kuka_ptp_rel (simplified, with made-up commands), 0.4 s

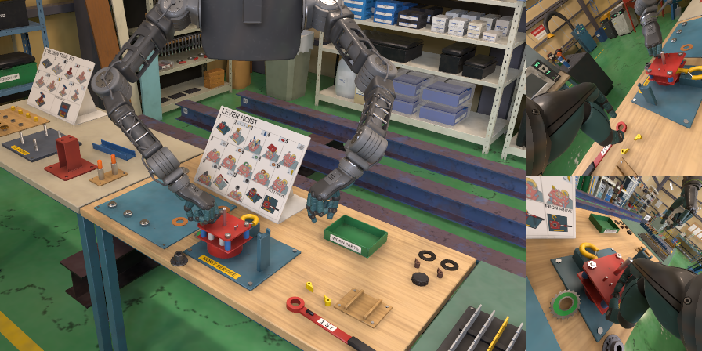R joints 37 41 -65 81 84 -44 -54, 498 -155 87, 0 0 -100, 27 96 0, 4, tips 18 33 106, 18 62 108, 7 43 73, -10 40 65. L joints 63 25 -68 48 98 -60 -63, 667 165 215, -1 0 -100, -32 95 1, 17, tips 15 -25 125, 15 -70 125, 6 -43 74, -10 -40 66. Torso joints 606. Base. Camera 1833 -68 947, -88 6 -46, 6 100 2

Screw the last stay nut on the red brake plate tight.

R: PTP_REL {A1 -17.85, A2 -3.65, A3 17.79, A4 11.25, A5 -44.69, A6 -1.37, A7 52.67}
R: GRIP(0.0)
R: SET_thumb({thumb_x 0.5, thumb_y 5.0, thumb_z -2.7})
R: SET_index({index_x 1.4, index_y -4.8, index_z -3.1})
R: SET_middle({middle_x 0.0, middle_y 0.1, middle_z -4.7})
R: SET_ring({ring_x 0.0, ring_y 0.1, ring_z -3.7})
L: PTP_REL {A1 -0.02, A2 -0.05, A3 0.00, A4 -0.12, A5 0.02, A6 0.02, A7 -0.09}
